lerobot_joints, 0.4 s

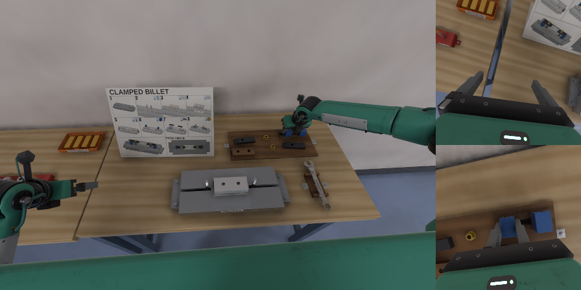R joints 78 50 -106 80 -108 48 41, 698 -380 892, 33 0 -94, 0 -100 0, 30. L joints -19 34 24 137 -142 91 13, 410 430 1003, 51 3 -86, 6 -100 0, 110. Torso joints 758. Base. Head -4 52. Camera 129 -5 1542, 61 -4 -79, -7 -100 0
{"right_j1.pos": 77.9, "right_j2.pos": 49.6, "right_j3.pos": -106.2, "right_j4.pos": 80.2, "right_j5.pos": -108.2, "right_j6.pos": 47.9, "right_j7.pos": 41.1, "right_grip.pos": 27, "left_j1.pos": -18.8, "left_j2.pos": 33.8, "left_j3.pos": 23.6, "left_j4.pos": 137.4, "left_j5.pos": -142.4, "left_j6.pos": 91.4, "left_j7.pos": 13.5, "left_grip.pos": 100, "t1.pos": 758.4, "forward.pos": 0.0, "left.pos": 0.0, "turn_left.pos": 0.0, "pan.pos": -3.9, "tilt.pos": 52.0}

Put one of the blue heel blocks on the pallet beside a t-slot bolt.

{"right_j1.pos": 80.7, "right_j2.pos": 53.7, "right_j3.pos": -105.7, "right_j4.pos": 91.3, "right_j5.pos": -112.3, "right_j6.pos": 52.7, "right_j7.pos": 48.0, "right_grip.pos": 0, "left_j1.pos": -19.0, "left_j2.pos": 33.7, "left_j3.pos": 23.7, "left_j4.pos": 137.6, "left_j5.pos": -142.4, "left_j6.pos": 91.3, "left_j7.pos": 13.4, "left_grip.pos": 100, "t1.pos": 758.4, "forward.pos": 0.1, "left.pos": 0.1, "turn_left.pos": 0.0, "pan.pos": -3.8, "tilt.pos": 51.9}
